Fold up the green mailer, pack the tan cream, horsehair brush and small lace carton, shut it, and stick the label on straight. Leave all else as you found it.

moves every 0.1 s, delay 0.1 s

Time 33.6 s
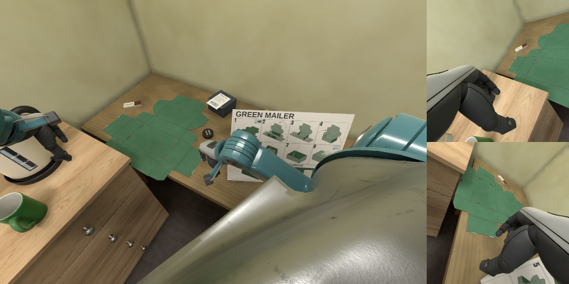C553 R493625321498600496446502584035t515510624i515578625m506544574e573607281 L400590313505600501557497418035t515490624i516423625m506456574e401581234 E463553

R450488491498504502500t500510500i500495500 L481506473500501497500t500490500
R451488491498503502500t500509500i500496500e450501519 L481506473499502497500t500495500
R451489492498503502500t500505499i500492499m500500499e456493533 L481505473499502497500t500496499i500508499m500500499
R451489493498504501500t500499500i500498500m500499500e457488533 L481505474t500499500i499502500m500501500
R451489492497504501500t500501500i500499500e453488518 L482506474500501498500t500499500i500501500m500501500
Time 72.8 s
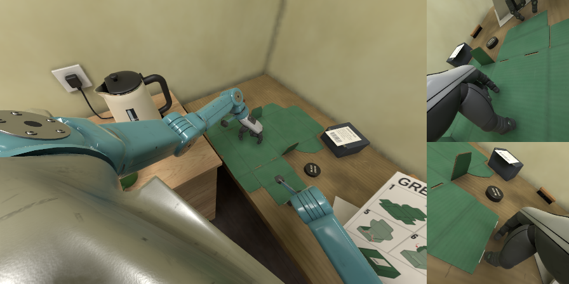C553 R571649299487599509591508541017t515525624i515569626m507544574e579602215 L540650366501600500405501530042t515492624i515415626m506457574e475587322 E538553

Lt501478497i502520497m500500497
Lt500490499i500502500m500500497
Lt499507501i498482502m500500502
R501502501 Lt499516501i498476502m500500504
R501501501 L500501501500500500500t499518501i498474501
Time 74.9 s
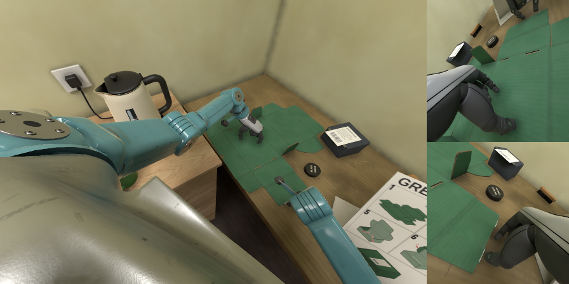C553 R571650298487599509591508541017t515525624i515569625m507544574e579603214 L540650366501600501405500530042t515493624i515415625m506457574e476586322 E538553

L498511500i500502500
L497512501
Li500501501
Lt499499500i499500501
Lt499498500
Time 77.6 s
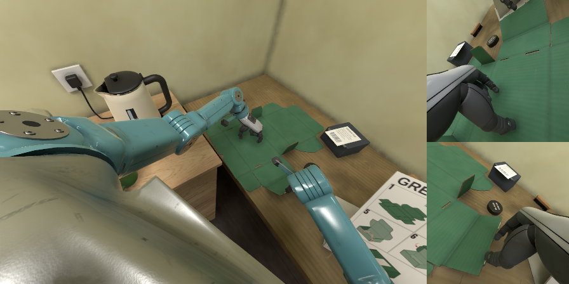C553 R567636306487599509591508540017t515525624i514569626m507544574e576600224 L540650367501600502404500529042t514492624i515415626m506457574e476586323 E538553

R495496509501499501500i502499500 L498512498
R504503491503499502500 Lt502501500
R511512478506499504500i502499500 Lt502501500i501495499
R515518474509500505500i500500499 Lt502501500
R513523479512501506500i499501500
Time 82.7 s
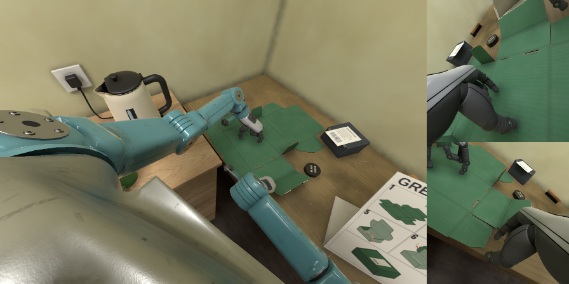C553 R535646305486599509591509541017t515525625i516570625m507544574e562602231 L540650367500600502404499530043t516493625i515413625m506457574e476586323 E538553

R502515503e507496505 Lt502499500
R501511505e505494507
R498505506e501494508
R496502508e499494510 Li500497501
R496502508e499495510
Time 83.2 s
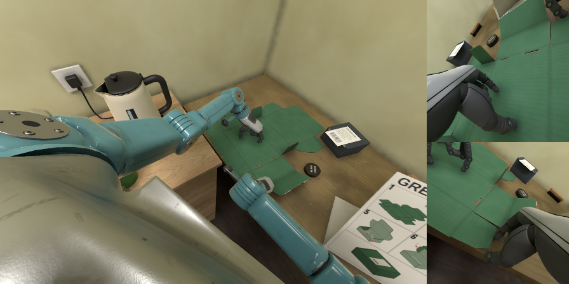C553 R535650307487599509591508541017t515525625i515569625m507544574e563600234 L540650367500600502404500530043t516493624i515413625m506457574e476586323 E538553

R497501507i500501500e501495508
R497500506e502495507
R497496506e504495506 Lt503498500i501497500
R498491506i501501501e505493507
R497485507e507490510
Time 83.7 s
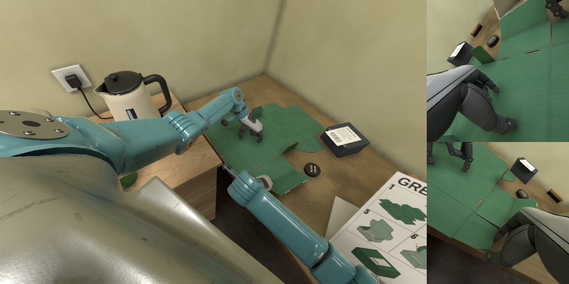C553 R535649308487599508591509540017t515524625i514569625m507544574e564597238 L540650367501600502404500530043t516493624i515414626m506457574e476586323 E538553

R497481508e508487514
R495480511e507484517 Lt503498500
R496481511e504484517
R495482511
R496487507501500501500 L498512497
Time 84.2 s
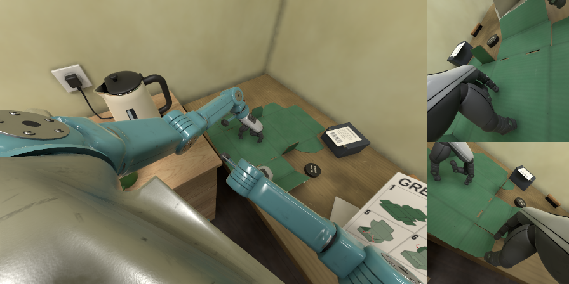C553 R533640312487599509591508540017t515524625i516570626m507544574e568590244 L540650367501600502404500529043t516493624i515413625m506457574e476586322 E538553

R505499491507501503500
R515512476512502505500 Li501498500
R515522475516502507500
R509525484517501508500 Li500499500
R503526493516501508500
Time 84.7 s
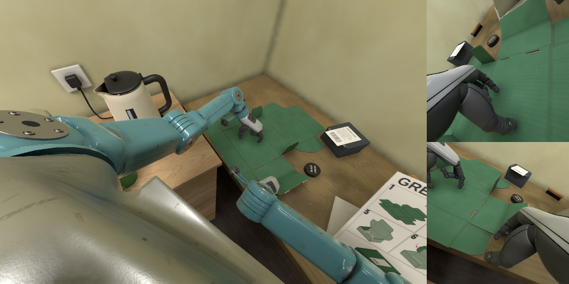C553 R536643306479594528591508540017t515524625i516570626m507544574e575595235 L540650367501600502404500529043t516493624i515413625m506457574e476586323 E538553

R501523497514501506500 Lt502497500
R501514499508501504500 Lt503497500
Lt503496500
hold
R501501501500500500500
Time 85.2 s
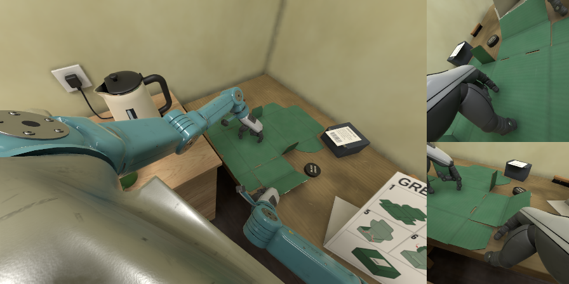C553 R536650305473586543591509540017t515524625i516570626m507544574e578599224 L540650367501600502405500530043t516493624i515413625m506457574e476586323 E538553

Ri499499499
Lt503496500
R500501502498500499500
R499500503493499497500 Li501499501
R499500504487499494500 Lt503495501
R499500505484499493500 Li501500501
R498500505483499493500
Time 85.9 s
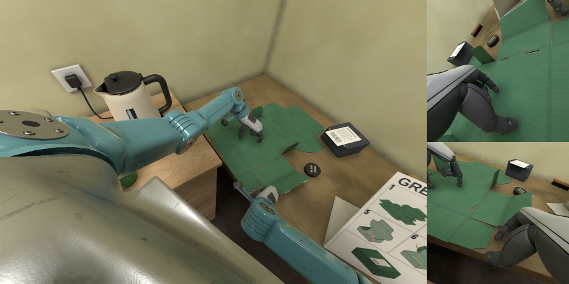C553 R536650305476591534591508540017t515524625i515569625m507544574e576599227 L540650367501600502404501530042t517492624i515413626m506457574e476586323 E538553

R498500505484499493500i500501501
R498501505485499494500
R499502503491499496500 Lt502496500
Li500499500
hold
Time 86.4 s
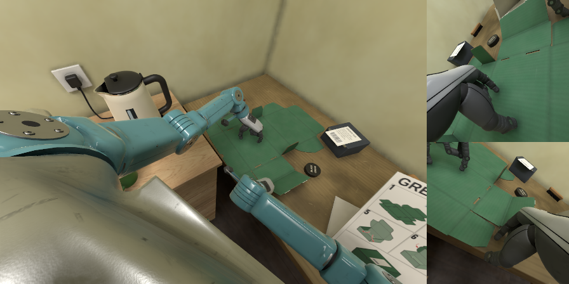C553 R535650306487599510591508540017t515524625i515569626m507544574e569595238 L540650367501600502404500529042t517492625i515414626m506457574e476586323 E538553

Lt502497500
Ri500501500
Li500500499
hold
R501502501 Lt502497500
Ri500501500 Lt502497500
R500503503
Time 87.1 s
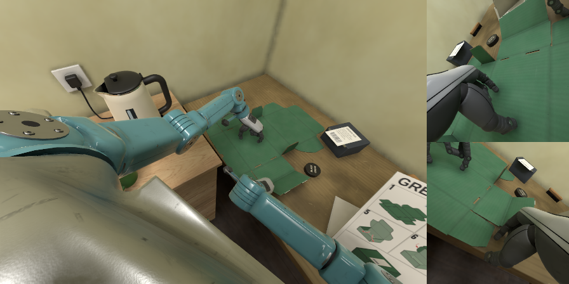C553 R535650306487599509591508540017t515524625i515569625m507544574e569595238 L540650367500600502404500530042t517492624i515413625m506457574e476585323 E538553

R498503505 Li501500501
R495503509500500501500
R494502511i500502500 Li501500501
R496502508
R497502507 L497513497
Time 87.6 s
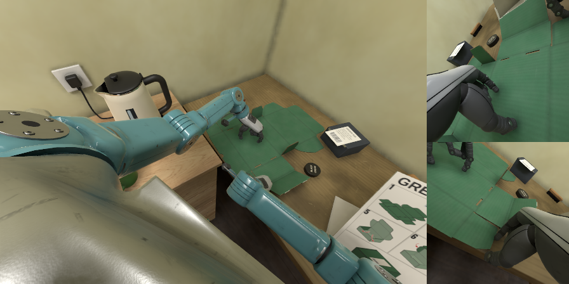C553 R534650308488599508592508539017t515524625i515569625m507544574e566595240 L540650368501600502404500529042t517492624i515414625m506457574e476586323 E538553

Li501500501
hold
Ri501503501
hold
R498501506
R498497506
R498492507 Li502499500
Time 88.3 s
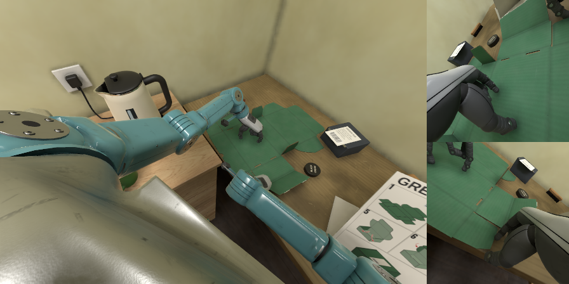C553 R534650308488599508592508539017t515524625i514569625m507544574e566595241 L540650368501600502404501529042t516492624i515414626m506457574e476586323 E538553

R498486508i502502501 Lt503496500
R497482509e503493507
R496480511e504488512
R494480513i502499501e503485515
R493482516 L498513496
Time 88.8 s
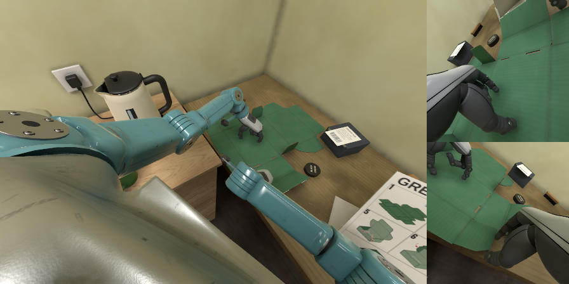C553 R533642310488599508592508539018t515524625i514571626m507544574e567592243 L540650368501600502404500529042t516492624i515413625m506457574e476586323 E538553

R495487512503499502500i503499501
R503500495508499504500i503499500
R512513479513500506500i503498500
R514522477517501508500i501498499
R509525484518501508500i499499499 Li501500501
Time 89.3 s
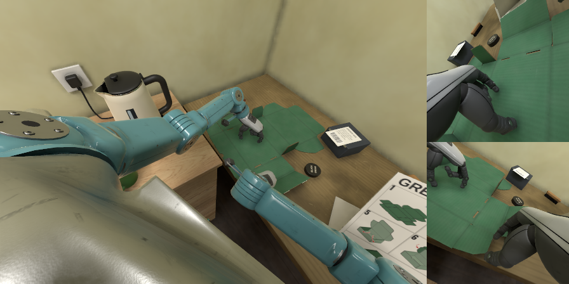C553 R535641307482596521592508539017t515524625i517570626m507544574e572592240 L540650367501600502404500529042t517492624i516413625m506457574e476585323 E538553

R504526493517501508500i498500499 L497512496t502496501
R501523497514501507500
R501514499508501504500
Li501500500
Lt502497500
